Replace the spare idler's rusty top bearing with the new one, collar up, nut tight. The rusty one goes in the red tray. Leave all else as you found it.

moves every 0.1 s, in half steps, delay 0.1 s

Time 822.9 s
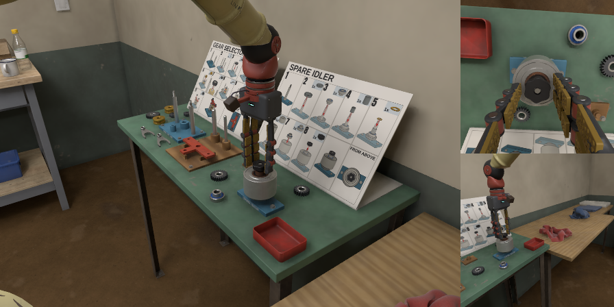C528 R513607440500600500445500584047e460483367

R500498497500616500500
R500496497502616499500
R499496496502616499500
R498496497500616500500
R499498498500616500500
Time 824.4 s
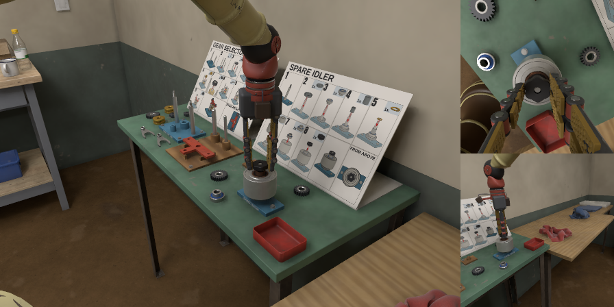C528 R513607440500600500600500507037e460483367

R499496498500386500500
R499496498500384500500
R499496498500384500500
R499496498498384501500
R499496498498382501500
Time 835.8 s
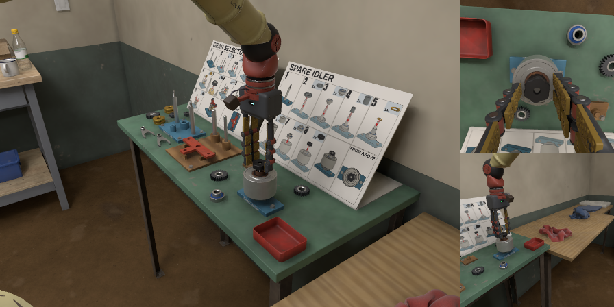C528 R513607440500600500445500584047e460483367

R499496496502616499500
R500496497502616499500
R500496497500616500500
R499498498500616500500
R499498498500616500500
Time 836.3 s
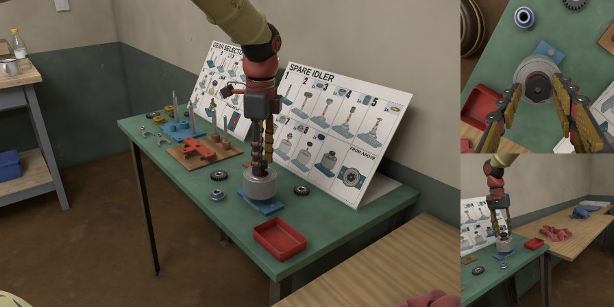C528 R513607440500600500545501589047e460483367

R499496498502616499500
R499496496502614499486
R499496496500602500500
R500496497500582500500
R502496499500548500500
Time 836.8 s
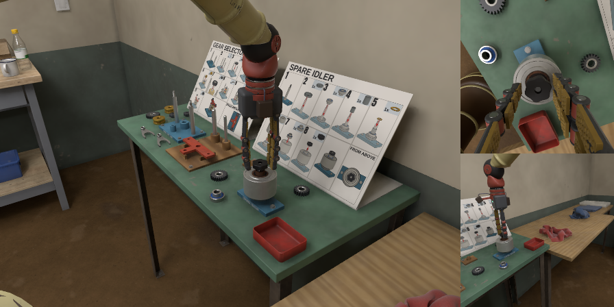C528 R513607440500600500599500513047e459483366

hold
R498498497500494500500
R499496496500478500500
R500496497500442500500
R500496497500406500494
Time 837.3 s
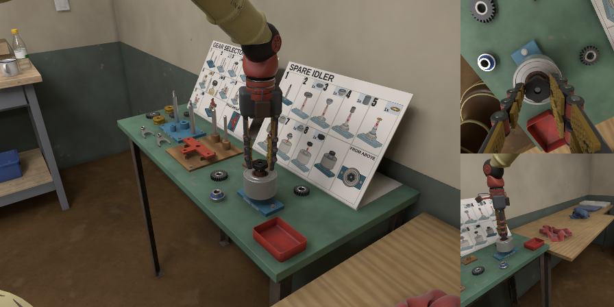C528 R513607440500600500600500506037e460483367

R500496497500386500500
R500496497500384500500
R500496497500384500500
R499496498501384502500
R499496498501382502500
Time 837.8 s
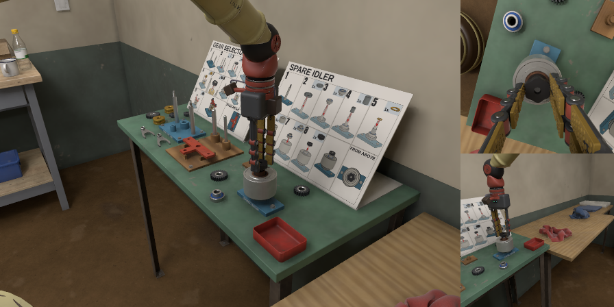C528 R513607440500600500554500584036e459483367

R499496498500382500500
R499496498500384500500
R499496498500384500500
R498496497498382501500
R498496497498382501500
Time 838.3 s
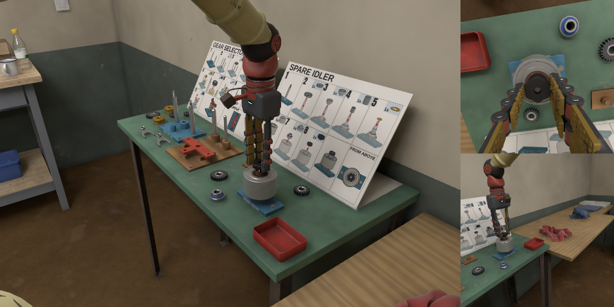C528 R514606440500600500445500584036e459483366

R498496497498384501500
R498496497500384500500
R498496497500384500500
R498496497498384501500
R498496497498382501500
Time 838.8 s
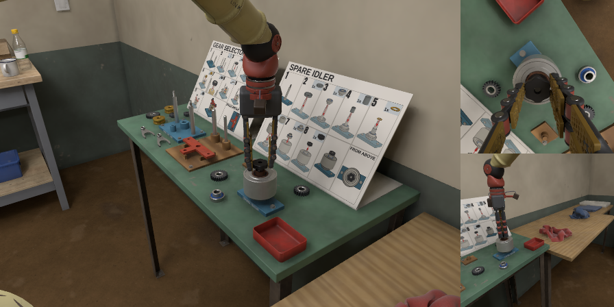C528 R514606440500600500400500505036e459483366

R498496497500382500500
R498496497500384500500
R498496497498384501500
R499496496498382501500
R499496496500382500500
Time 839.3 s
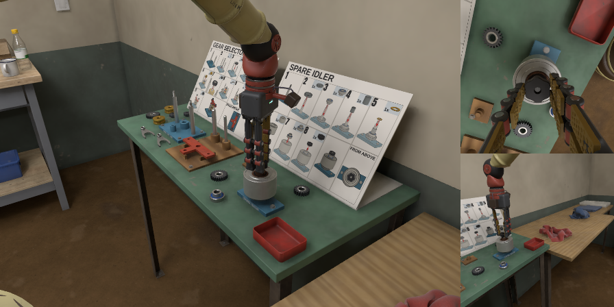C528 R513606440500600500455500411036e459483366

R499496496498384501500
R499496496498388501510
R499496496500406500500
R499496496500432500500
R499496496500464500500
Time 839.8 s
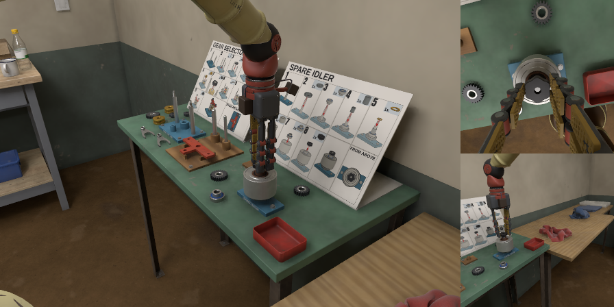C528 R513606440500600500546500411036e459483366

R499496496500486500500
hold
hold
hold
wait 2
R500498497500548500500
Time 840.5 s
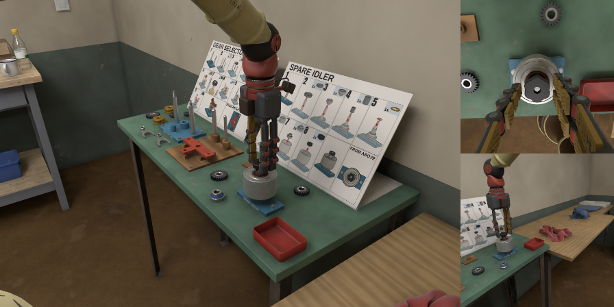C528 R513606440500600500555500417047e459483366

R500498497500594500500
R500498497500616500500
R499496498500616500500
R498496497500616500500
R499496498500616500500
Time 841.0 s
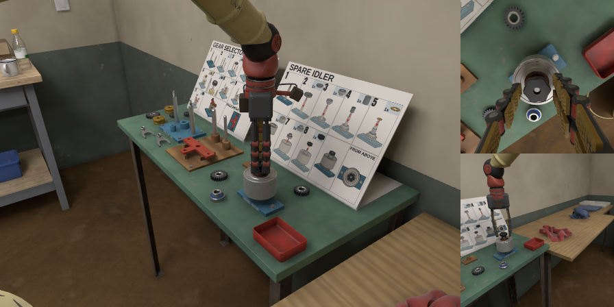C528 R513606440500600500495500400047e459483366

R500496497500616500500
R500496497500616500500
R500498497500618500500
R500498497500618500500
R500496497500616500500
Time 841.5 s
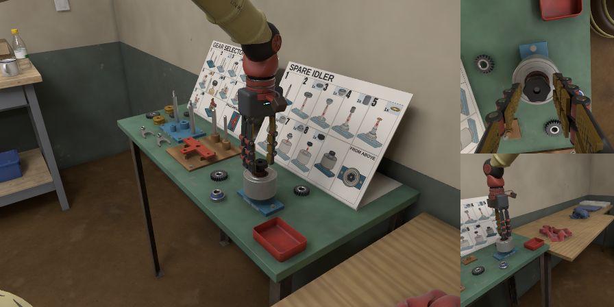C528 R513606440500600500407500464047e460483366

R499496496499616498500
R499496496499616498500
R499498498500616500500
R499496498502616499500
R500496497502616499500
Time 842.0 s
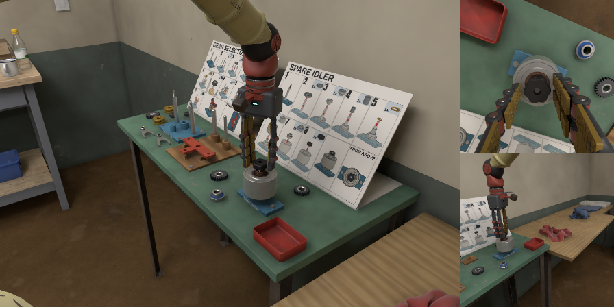C528 R513606440500600499416500554047e459484367

R500496497500616500500
R500496497500618500500
R500496497500618500500
R499496498502616499500
R499496496502616499500
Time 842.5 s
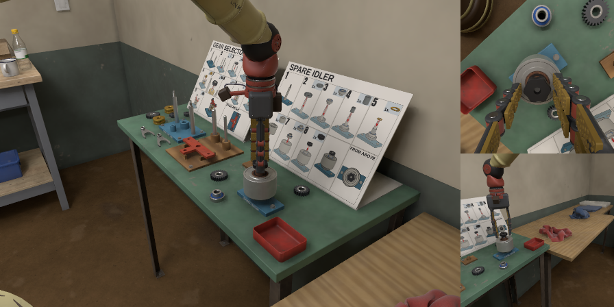C528 R513606440500600499515501599047e459484367

R499496496500616500500
R500496497500616500500
R499498498500614500481
R499498498502598499500
R499496498502576499500
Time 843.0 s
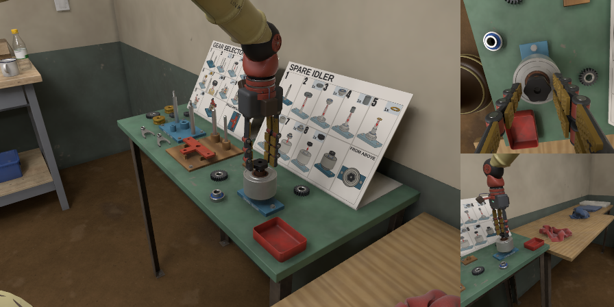C528 R513606440500600500593500537047e459484366

R500496497500544500500
hold
R500498497500494500500
R500496497500478500500
R499496498500442500500
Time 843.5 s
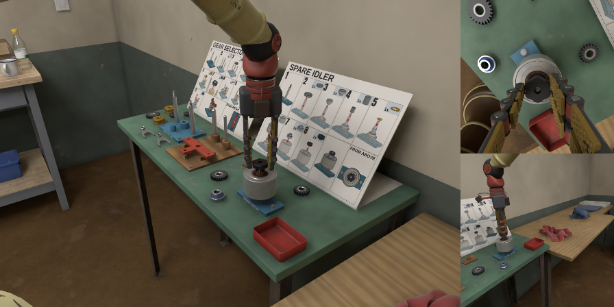C528 R513606440500600500600500502037e459484366

R499496498500406500500
R499496498500386500500
R499496498501384502500
R499496498501384502500
R499496498500384500500
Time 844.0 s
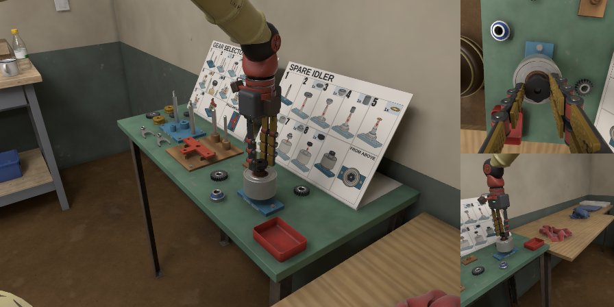C528 R513606440500600499575500566036e459484366

R499496498500382500500
R499496498498382501500
R498496497498384501500
R498496497498384501500
R498496497498382501500
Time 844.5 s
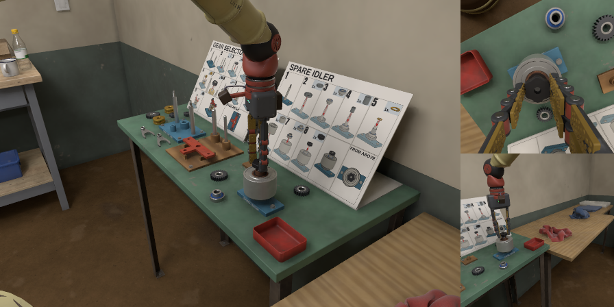C528 R514606440500600500471500596036e459483366

R498496497498382501500
R498496497498384501500
R498496497498384501500
R498496497498384501500
R498496497498382501500
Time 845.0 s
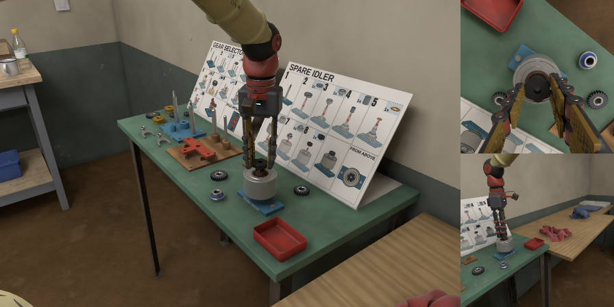C528 R514606440500600500403500523036e459483366

R496496495500382500500
R498496494500384500500
R499496496498384501500
R499496496498384501500
R499496496500384500500
